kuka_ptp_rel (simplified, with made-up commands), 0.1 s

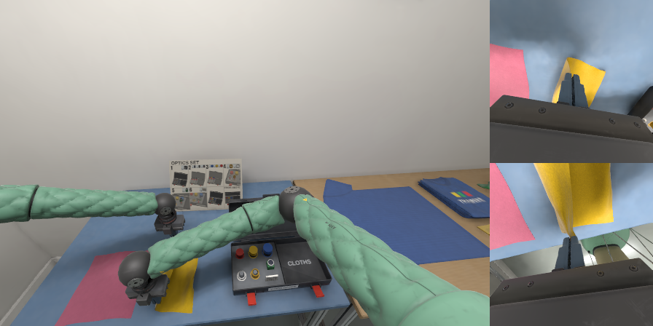R joints 69 -6 -107 103 -115 81 -71, 407 316 99, 0 0 -100, 8 -100 0, 2. L joints 84 58 -117 112 73 -62 -116, 647 336 100, 0 0 -100, 9 -100 0, 2. Torso joints 859. Base. Camera 154 10 837, 83 2 -55, 2 -100 0

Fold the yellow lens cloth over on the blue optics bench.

R: PTP_REL {A1 -0.13, A2 0.48, A3 -0.35, A4 0.34, A5 -0.35, A6 -0.28, A7 0.04}
R: GRIP(2.2)
L: PTP_REL {A1 -0.40, A2 -0.60, A3 0.05, A4 -0.27, A5 -0.26, A6 0.18, A7 0.49}
L: GRIP(4.8)
